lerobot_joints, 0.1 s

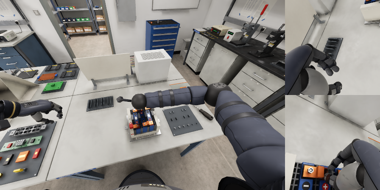R joints 76 18 -99 103 37 -87 104, 513 -12 127, -1 1 -100, 98 -21 -1, 0, tips 17 37 124, 16 57 126, 6 44 63, -10 43 56, -22 41 51. L joints 110 104 -112 121 97 -56 -21, 392 400 243, -1 0 -100, -82 57 0, 19, tips 15 -30 124, 24 -64 125, 7 -64 125, -10 -40 66, -22 -39 60. Torso joints 865. Base. Camera 129 -4 675, 67 -4 -74, -5 -100 0
{"right_j1.pos": 75.6, "right_j2.pos": 18.2, "right_j3.pos": -99.5, "right_j4.pos": 103.4, "right_j5.pos": 37.4, "right_j6.pos": -87.5, "right_j7.pos": 104.1, "right_grip.pos": 0, "right_thumb_x.pos": 16.6, "right_thumb_y.pos": 37.1, "right_thumb_z.pos": 123.8, "right_index_x.pos": 15.9, "right_index_y.pos": 57.0, "right_index_z.pos": 125.6, "right_middle_x.pos": 6.1, "right_middle_y.pos": 44.4, "right_middle_z.pos": 63.0, "right_ring_x.pos": -10.2, "right_ring_y.pos": 42.7, "right_ring_z.pos": 56.1, "right_little_x.pos": -21.7, "right_little_y.pos": 41.4, "right_little_z.pos": 51.1, "left_j1.pos": 110.2, "left_j2.pos": 103.8, "left_j3.pos": -112.0, "left_j4.pos": 121.0, "left_j5.pos": 97.1, "left_j6.pos": -55.6, "left_j7.pos": -20.6, "left_grip.pos": 20, "left_thumb_x.pos": 15.1, "left_thumb_y.pos": -29.8, "left_thumb_z.pos": 124.1, "left_index_x.pos": 23.7, "left_index_y.pos": -63.7, "left_index_z.pos": 125.5, "left_middle_x.pos": 6.7, "left_middle_y.pos": -63.7, "left_middle_z.pos": 125.0, "left_ring_x.pos": -10.3, "left_ring_y.pos": -40.2, "left_ring_z.pos": 65.7, "left_little_x.pos": -21.7, "left_little_y.pos": -38.7, "left_little_z.pos": 59.8, "t1.pos": 865.2, "forward.pos": 0.0, "left.pos": 0.0, "turn_left.pos": 0.0}

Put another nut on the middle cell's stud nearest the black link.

{"right_j1.pos": 75.5, "right_j2.pos": 18.3, "right_j3.pos": -99.6, "right_j4.pos": 103.5, "right_j5.pos": 37.3, "right_j6.pos": -87.5, "right_j7.pos": 104.2, "right_grip.pos": 0, "right_thumb_x.pos": 17.1, "right_thumb_y.pos": 46.6, "right_thumb_z.pos": 120.7, "right_index_x.pos": 17.8, "right_index_y.pos": 46.4, "right_index_z.pos": 121.6, "right_middle_x.pos": 6.0, "right_middle_y.pos": 44.4, "right_middle_z.pos": 63.5, "right_ring_x.pos": -10.4, "right_ring_y.pos": 43.0, "right_ring_z.pos": 56.0, "right_little_x.pos": -21.1, "right_little_y.pos": 41.1, "right_little_z.pos": 51.4, "left_j1.pos": 110.2, "left_j2.pos": 103.8, "left_j3.pos": -112.0, "left_j4.pos": 121.0, "left_j5.pos": 97.1, "left_j6.pos": -55.6, "left_j7.pos": -20.6, "left_grip.pos": 20, "left_thumb_x.pos": 15.3, "left_thumb_y.pos": -29.8, "left_thumb_z.pos": 124.1, "left_index_x.pos": 23.8, "left_index_y.pos": -63.7, "left_index_z.pos": 124.9, "left_middle_x.pos": 6.6, "left_middle_y.pos": -62.9, "left_middle_z.pos": 125.0, "left_ring_x.pos": -10.3, "left_ring_y.pos": -40.1, "left_ring_z.pos": 65.6, "left_little_x.pos": -21.4, "left_little_y.pos": -38.6, "left_little_z.pos": 59.9, "t1.pos": 865.2, "forward.pos": 0.1, "left.pos": 0.0, "turn_left.pos": 0.0}
